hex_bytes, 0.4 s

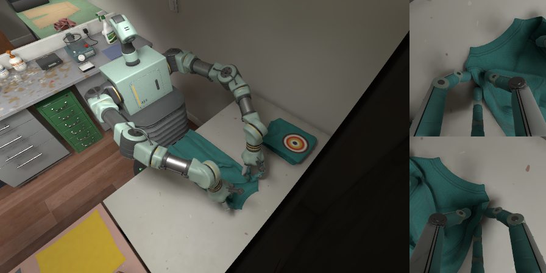R 41 867 340, 30 95 -2, -68 20 -70, 30, tips 0 -23 147, 20 12 147, -20 11 147. L 159 865 456, 0 96 -29, -74 -19 -64, 30, tips 0 23 147, 20 -11 147, -20 -11 147. Base. Camera 901, -4 78 62, 100 6 0

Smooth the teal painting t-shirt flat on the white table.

78F7FA6977E678B82EBFF8007DF80282180B8017DF8118017DA8176CD8157917EFC1180081D80181D7E98007E37F17FC800800800
